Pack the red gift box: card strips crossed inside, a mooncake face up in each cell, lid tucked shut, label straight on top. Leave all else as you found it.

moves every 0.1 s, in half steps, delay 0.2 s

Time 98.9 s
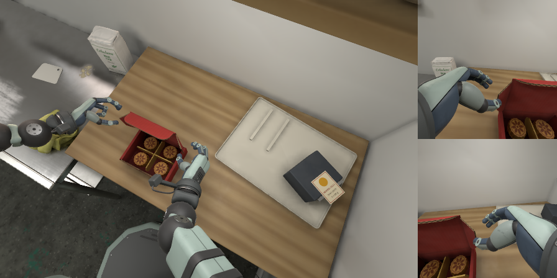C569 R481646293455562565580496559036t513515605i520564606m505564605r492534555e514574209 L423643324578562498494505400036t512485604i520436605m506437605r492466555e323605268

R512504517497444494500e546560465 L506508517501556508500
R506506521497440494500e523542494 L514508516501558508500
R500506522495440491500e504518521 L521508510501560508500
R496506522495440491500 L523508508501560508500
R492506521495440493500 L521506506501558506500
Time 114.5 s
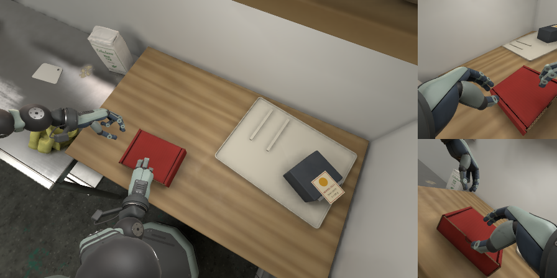C569 R444660282479588543527463589050t513508605i520570606m505570605r492534556e472568232 L423651312547582467442500419020t513477604i520445605m506444605r492466555e329598269

R593466512480536522500t500506500i500494500m500493500
R612460508475540528500t500509500i500491500m500490500
R610460505475540528500t500511500i500489500m500489500
R606460503477544526500t500509500i500494500m500495500e590510427
R606462501480546522500t500504500i500495500m500496500e569514437
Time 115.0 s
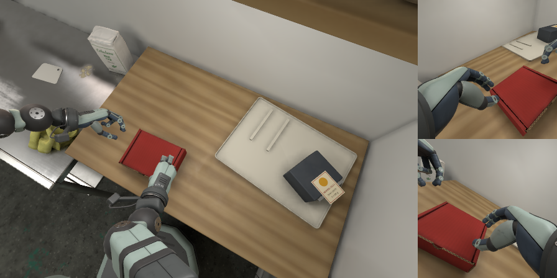C569 R463654284474590535553483583036t513514605i520563606m505562605r492534556e494566221 L424651312547582467442500419020t513477604i520445605m506444605r492466555e329598269

R609462499480546522500m500499500
R611464496482546522500t500505498i500496499m500496499r500500499
R613466492484548520500t500502500i500500499m500499500
R614466488486550519500t500501500i500501500
R610470485488550517500
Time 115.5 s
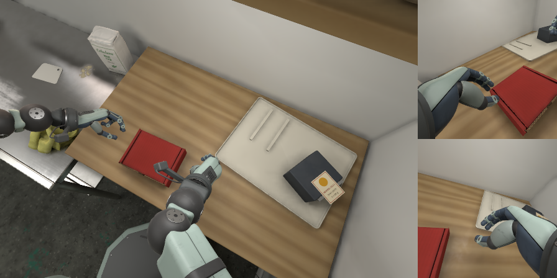C569 R493644283468590531584512552021t513522604i520555605m505556605r492534555e513570202 L424651312547582467442500419020t513477604i520445605m506444605r492466555e329598269

R611474481490552517500
R613478478492552519500r500500501
R613482474494552517500
R614488470498552518500
R610494467500552518500e522522498
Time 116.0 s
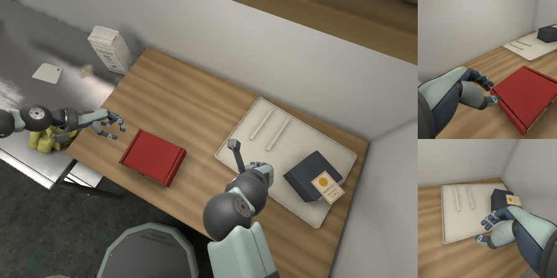C569 R524637279468587538594533505022t513522605i520557606m505556605r492534555e518572195 L424651312547582467442500419020t513477604i520445605m506444605r492466555e329598269

R608502463502552518500
R607512459506550519500
R605522455510550521500
R599530454514548524500
R596542452516546524500
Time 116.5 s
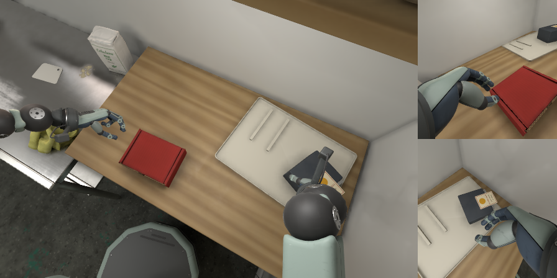C569 R555638269475580554578550462022t513522605i520557606m505556605r492534556e524578193 L424651312547582467442500419020t513477604i520445605m506444605r492466555e329598269

R592550449518544524500
R586560447520542524500
R573562451522536522500
R542542468515522514500
R511512489504506504500
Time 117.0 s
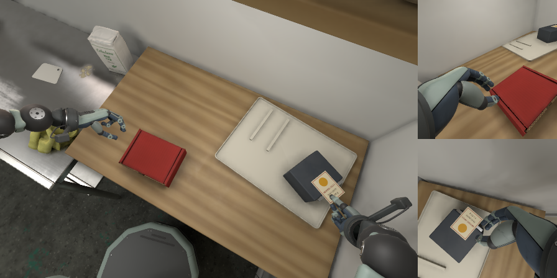C569 R581651257485564575543573446022t513522605i520557606m505556605r492534556e533592186 L424651312547582467442500419020t513477604i520445605m506444605r492466555e329598269

hold
hold
hold
hold
R496498498
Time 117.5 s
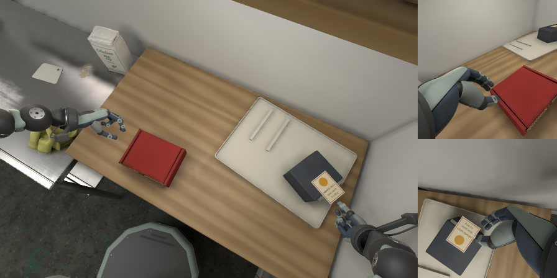C569 R584655255487561578537576447022t513522605i520557606m505556605r492534556e536597184 L424651312547582467442500419020t513477604i520445605m506444605r492466555e329598269

R494498499
hold
hold
hold
R502512504492492503500
R505528513481482506500
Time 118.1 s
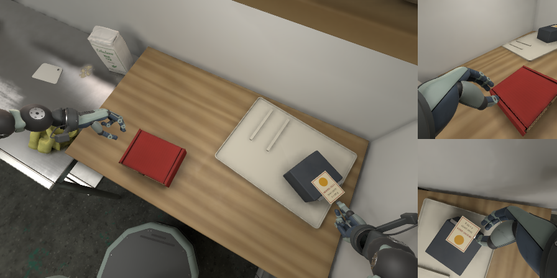C569 R584655255487561578537576447022t513522605i520557606m505556605r492534556e536597184 L424651312547582467442500419020t513477604i520445605m506444605r492466555e329598269

R510534519481482506500
R512530521485486505500
R510518519
R508508521498498500500
R506502523
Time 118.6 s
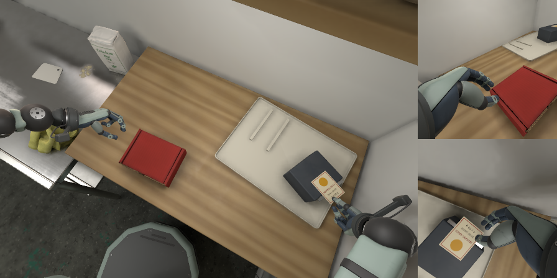C569 R586661257476568569539572442022t513522605i520557606m505556605r492534556e533597202 L424651312547582467442500419020t513477604i520445605m506444605r492466555e329598269

R500498520
R497498512
R498498504
hold
hold
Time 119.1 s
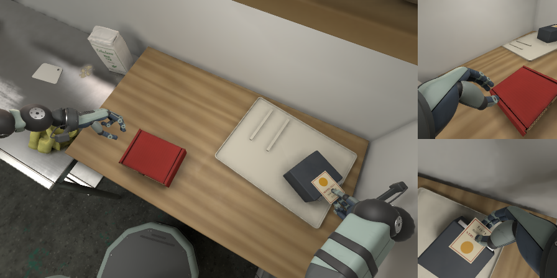C569 R588663264474570567540570442022t513522605i520557606m505556605r492534556e531600211 L424651312547582467442500419020t513477604i520445605m506444605r492466555e329598269

hold
hold
R496496498
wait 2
R496498498
hold
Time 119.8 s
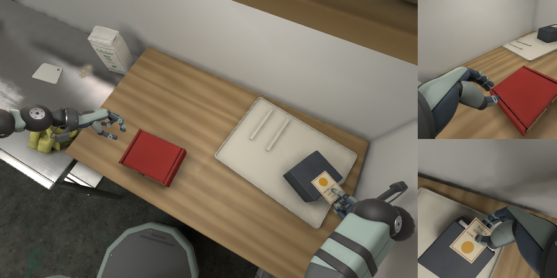C569 R588663264475570567540571442022t513522605i520557606m505556605r492534556e530600211 L424651312547582467442500419020t513477604i520445605m506444605r492466555e329598269

hold
R496496498t500504500i500496500m500497500
Rt500505500i500494500m500495500
R496496498t500505500i500494500
Rt500505500i500494500m500495500
R498494500t500505500i500494500m500495500
Rt500505500i500494500m500495500
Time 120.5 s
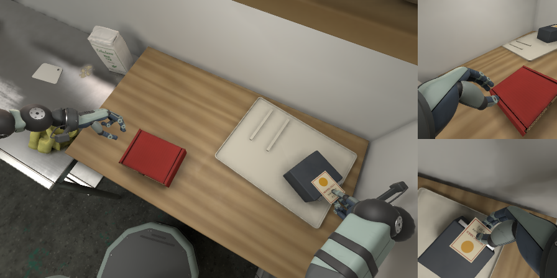C569 R588663264475570567540571442012t513527605i520551606m505552605r492534556e530600211 L424651312547582467442500419020t513477604i520445605m506444605r492466555e329598269

R496496498t500505500i500493500m500495500
R496496498t500505500m500495500
Rt500505500m500495500
Rt500504498i499497498m500499499r500500499
Rt501509496i498495498m500499498r500500497
